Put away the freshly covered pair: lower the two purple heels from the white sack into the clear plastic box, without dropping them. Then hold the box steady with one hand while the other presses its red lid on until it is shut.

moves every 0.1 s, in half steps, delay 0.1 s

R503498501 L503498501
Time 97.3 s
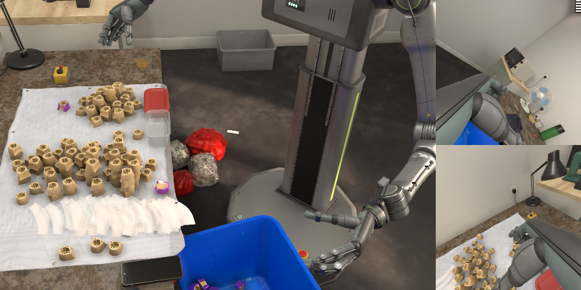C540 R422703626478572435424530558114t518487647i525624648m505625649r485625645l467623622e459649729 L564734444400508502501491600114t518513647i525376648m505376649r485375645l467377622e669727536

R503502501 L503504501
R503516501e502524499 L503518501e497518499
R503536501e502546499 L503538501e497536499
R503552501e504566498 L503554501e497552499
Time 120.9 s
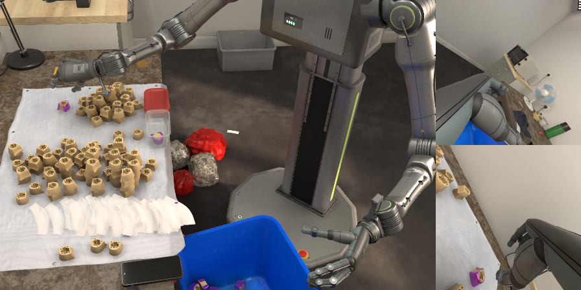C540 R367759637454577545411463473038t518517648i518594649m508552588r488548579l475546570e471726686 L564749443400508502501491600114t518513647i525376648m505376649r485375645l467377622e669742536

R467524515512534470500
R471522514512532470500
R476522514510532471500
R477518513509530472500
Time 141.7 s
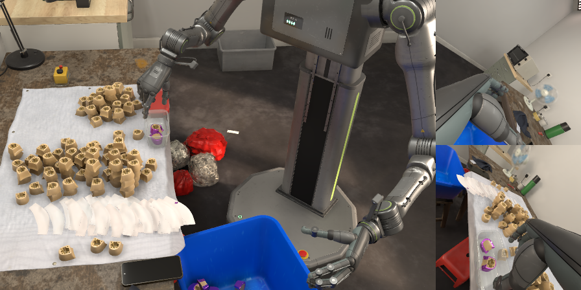C540 R453763613490599506442499419058t518504648i518608650m507552589r488548579l475547571e501733708 L564749443400508502501491600114t518513647i525376648m505376649r485375645l467377622e669742536

R504502494499544498500
R504502494500544500500
R504504494498544501500
R505504496497544499500
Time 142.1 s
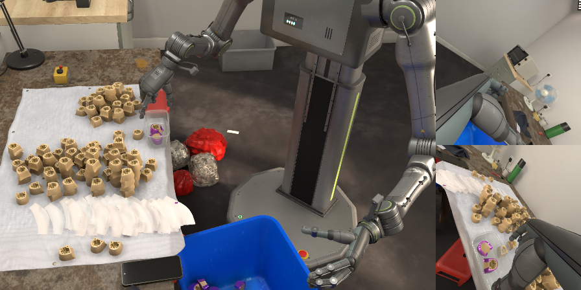C540 R454763611494600507420499439069t518496648i518615649m507552589r488548579l475547571e508741698 L564749443400508502501491600114t518513647i525376648m505376649r485375645l467377622e669742536

R505506496499544498500
R504506494499544498500
R504508494499544498500
R504508494500544500500
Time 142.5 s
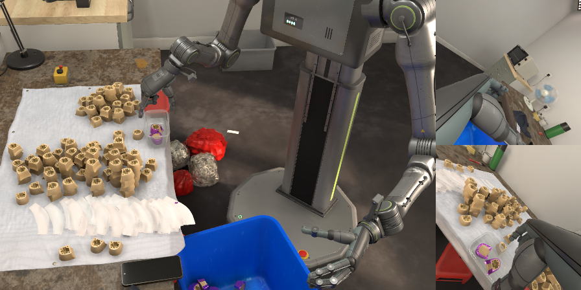C540 R454764611496600507409500459069t518496648i518615649m507552589r488548579l475547571e516747687 L564749443400508502501491600114t518513647i525376648m505376649r485375645l467377622e669742536

R503506496500540500500
R503506496500534500500
R502504499500526500500
R502502499500518500500
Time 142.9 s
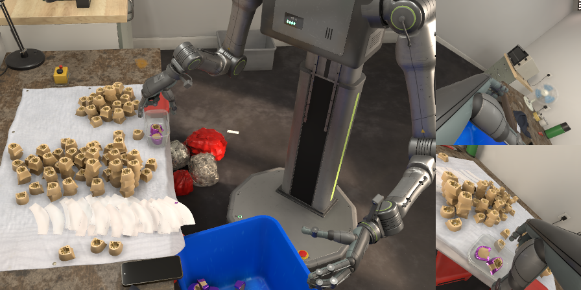C540 R455766609499600507401500485069t518496648i518615649m507552589r488548579l475547571e522750676 L564749443400508502501491600114t518513647i525376648m505376649r485375645l467377622e669742536

R500500500500510500500
hold
R501500502
hold
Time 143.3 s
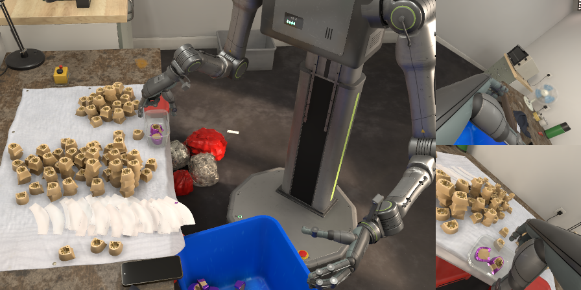C540 R455766609500600507400500491069t518496648i518615649m507552589r488548579l475547571e523751672 L564749443400508502501491600114t518513647i525376648m505376649r485375645l467377622e669742536

hold
hold
hold
R499500503
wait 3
R500516500
R501534497
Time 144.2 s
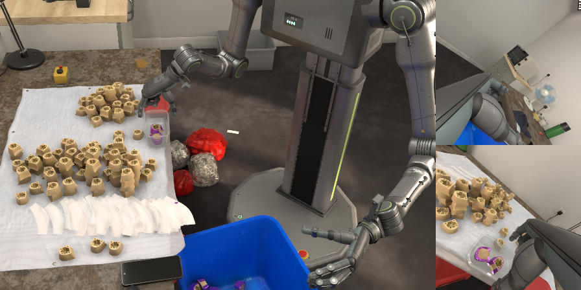C540 R455766609499600507400500491069t518496648i518615649m507552589r488548579l475547571e523751672 L564749443400508502501491600114t518513647i525376648m505376649r485375645l467377622e669742536

R501550497500502500500
R500554496
R501548497
R502540499
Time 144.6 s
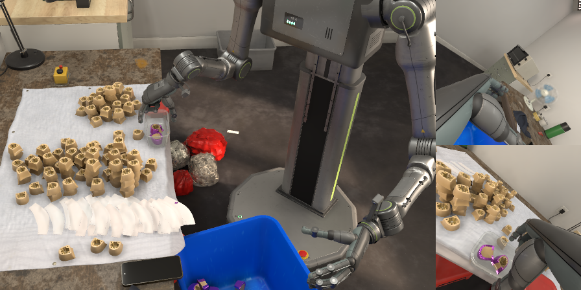C540 R455773609500600507400500492069t518496648i518615649m507552589r488548579l475547571e527751672 L564749443400508502501491600114t518513647i525376648m505376649r485375645l467377622e669742536

R501524502
hold
hold
Rt500503500i500499500
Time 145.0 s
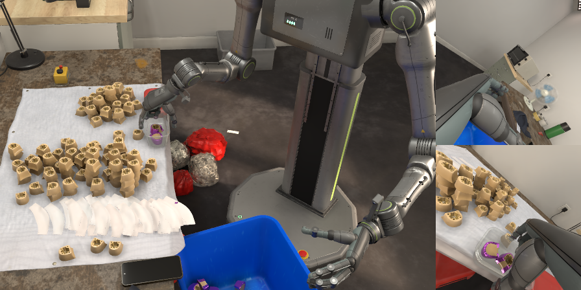C540 R455778608500600507400500492069t518496648i518615649m507552589r488548579l475547571e530752672 L564749443400508502501491600114t518513647i525376648m505376649r485375645l467377622e669742536

Rt500506500i500496500
Rt500509500i500492500
Rt500510500i500490500
Rt500511500i500490500
Rt500502500i499500500
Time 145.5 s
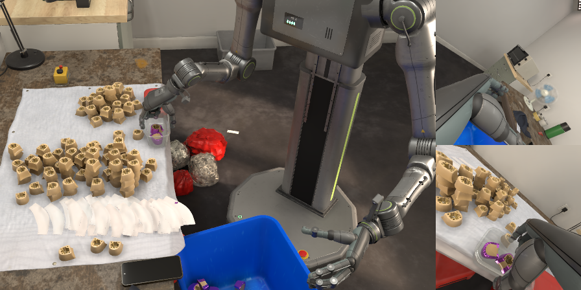C540 R455779608499600507400500492058t518504648i518609650m507552589r488548579l475547571e531752672 L564749443400508502501491600114t518513647i525376648m505376649r485375645l467377622e669742536

Rt500506501i500496501m500500498r500501498l500500498
Rt501511501i501490501m500500496r500500496l501500497
Rt500513500i501486500
Rm500500496r500500496l501501497
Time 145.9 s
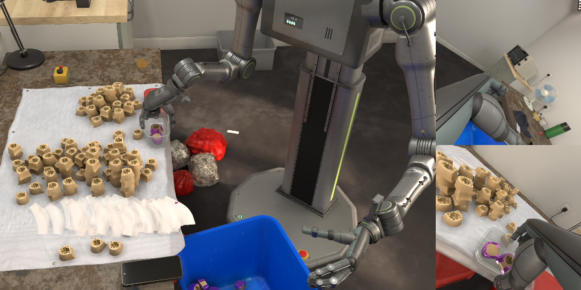C540 R455779608500600507400500492055t518507648i518607650m507552587r488548577l475547569e531752672 L564749443400508502501491600114t518513647i525376648m505376649r485375645l467377622e669742536

R501496502m500500496r500500497l501501497
R502480499t500513500r500500497
R506460493500498500500m501500496r500500497l500500497
R510440480500492500500
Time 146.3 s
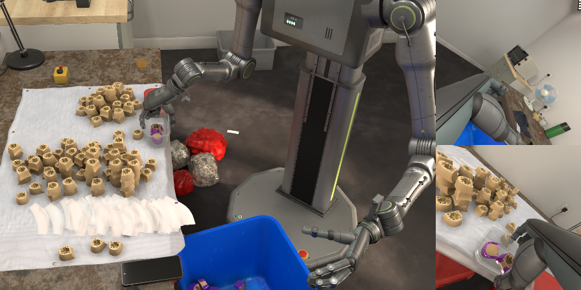C540 R455778608500600507400500492054t518507648i518605649m507552582r489548573l475548566e530752672 L564749443400508502501491600114t518513647i525376648m505376649r485375645l467377622e669742536

R516430464500484500500m500500496r500501497l500500497
R523430445500474500500
R527434432500464500500t501513500m500501497r499501497l500501498
R528440425500460500500
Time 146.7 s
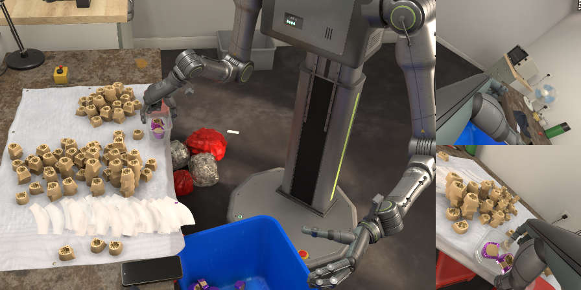C540 R456769604499600507401500486054t517507648i518605649m508552578r489548570l475548563e528752665 L564749443400508502501491600114t518513647i525376648m505376649r485375645l467377622e669742536

R528442423499458498500
R524448420499456498500m500501498r500502499l500501499
R522452421499456498500
R520458420500456500500
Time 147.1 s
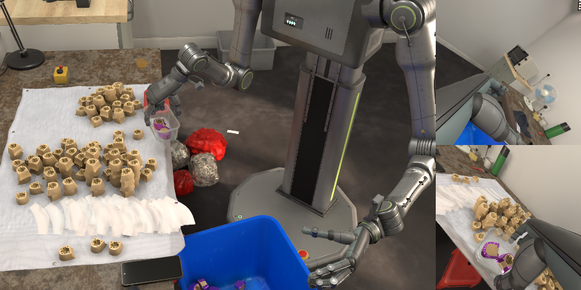C540 R462757589497600507408500460054t518507648i518605649m508553575r488549568l474549561e527753653 L564749443400508502501491600114t518513647i525376648m505376649r485375645l467377622e669742536

R516462422498458501500
R514468422497458499500
R512470423497458499500
R512470423499458498500
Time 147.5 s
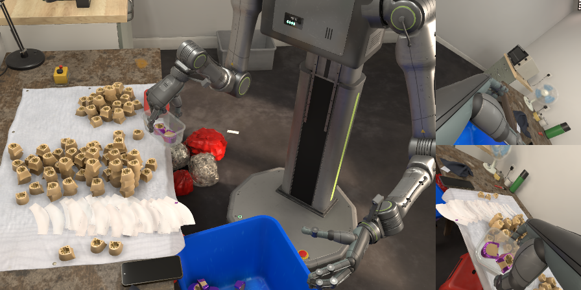C540 R464751575495600506422500438055t518507648i518605649m508554574r488550567l474549561e523751641 L564749443400508502501491600114t518513647i525376648m505376649r485375645l467377622e669742536

R511470422499458498500
R510474418499456498500
R508480414497456499500
R505488409498456501500
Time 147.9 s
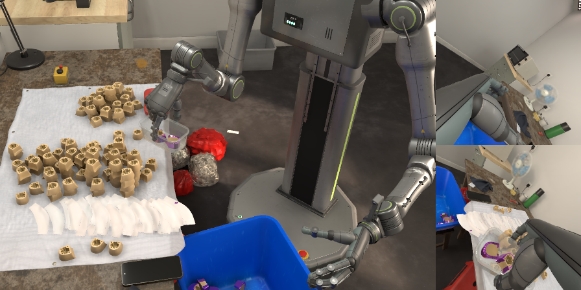C540 R466746560495600505440501420055t518507648i518605649m508554574r488550567l474549561e517749632 L564749443400508502501491600114t518513647i525376648m505376649r485375645l467377622e669742536

R504494405497458499500
R500502398497458499500
R497510391497458499500
R494516385497458499500
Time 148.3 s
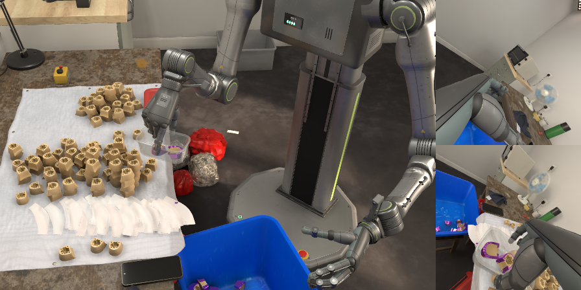C540 R467745544494600503463501407055t518507648i518605649m508554574r488550567l474549561e510745622 L564749443400508502501491600114t518513647i525376648m505376649r485375645l467377622e669742536

R493522384497458499500
R493526384497460499500
R495530387498464501500
R496536393496470502500
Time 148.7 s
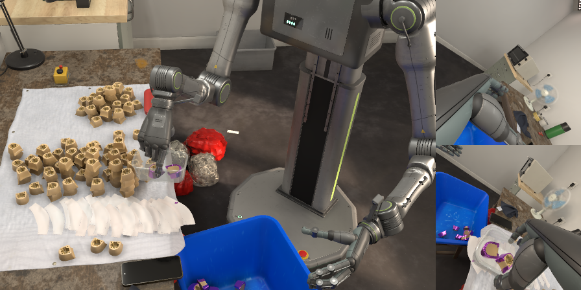C540 R466748526493600502484501401054t518507648i518605649m508554574r488550567l474549561e503739611 L564749443400508502501491600114t518513647i525376648m505376649r485375645l467377622e669742536

R498540402496476500500
R498546408497482499500
R500548411497486499500
R501552413498488501500
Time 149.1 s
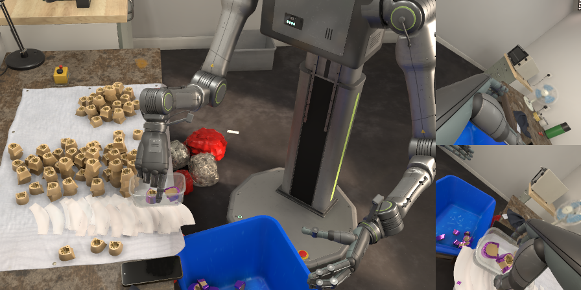C540 R465756505493600501504501400054t518507648i518605649m508554574r488550567l474549561e500732600 L564749443400508502501491600114t518513647i525376648m505376649r485375645l467377622e670742536

R503552417496488502500
R502550420496490502500
R501548427496492502500
R500538440498494501500
